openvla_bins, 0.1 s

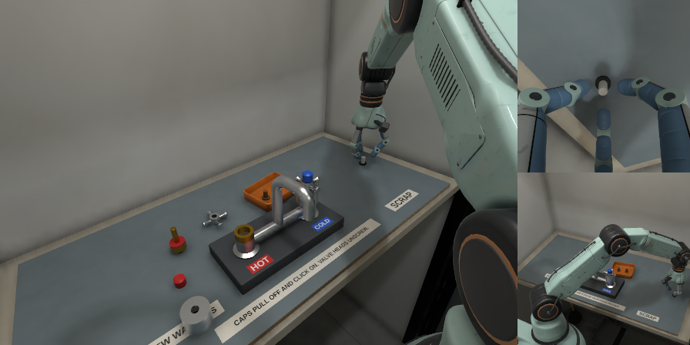R 326 -64 840, 8 86 51, -91 -15 39, 37, tips 0 -26 146, 23 13 146, -23 13 146. Base. Camera 456, -8 -86 -51

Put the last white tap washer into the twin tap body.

128 131 130 128 128 128 52 128 129 128 128 128 128 128 128 128 128 128 128
